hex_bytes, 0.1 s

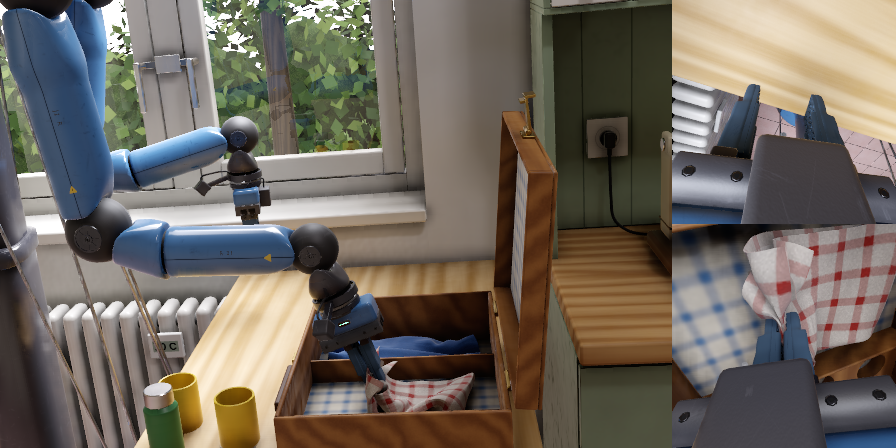R 1 600 1188, 32 95 -4, 94 -32 -7, 6. L -218 520 1671, 1 100 0, 7 0 -100, 44. Base. Camera 659, -3 28 96, 100 10 0

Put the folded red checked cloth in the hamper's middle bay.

7FB7C48178017FC80CF12800800800800800800881800800800
